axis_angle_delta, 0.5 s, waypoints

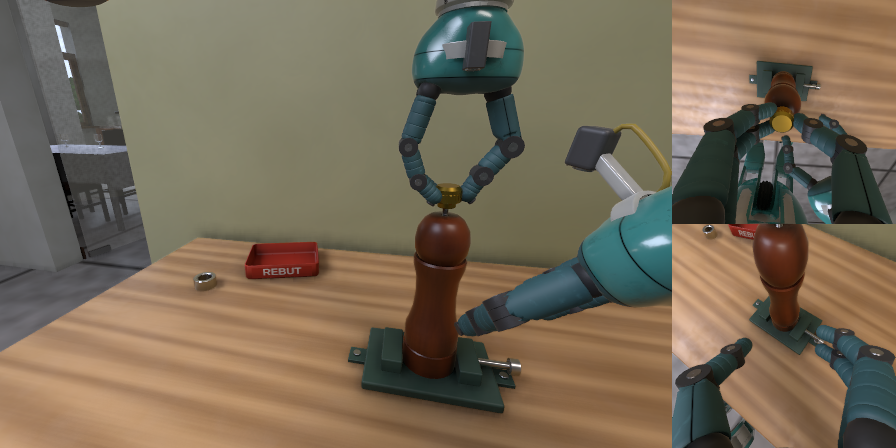R 455 -34 141, 47 47 -75, 71 -71 0, 71, tips 0 -45 146, 12 43 147, -12 43 147. L 520 27 227, 0 0 -100, 17 -99 0, 16, tips 0 17 144, 12 -15 146, -12 -17 147. Base. Head 20 19. Camera 196 31 294, 89 32 -33, 34 -94 0

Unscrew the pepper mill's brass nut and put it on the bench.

right position: 0.0 0.0 0.0; gripper: 6.3; thumb: 0.0 0.4 0.0; index: 0.0 -0.4 0.0; middle: 0.0 -0.4 0.0
left position: 0.0 0.0 0.3; rotation: -0.01 0.03 1.00 5.5; gripper: 0.2; thumb: 0.0 -1.5 -0.7; index: 0.0 1.2 -0.4; middle: 0.0 1.5 -0.6
base: 0.0 0.0 0.0
head: -0.2 -0.2
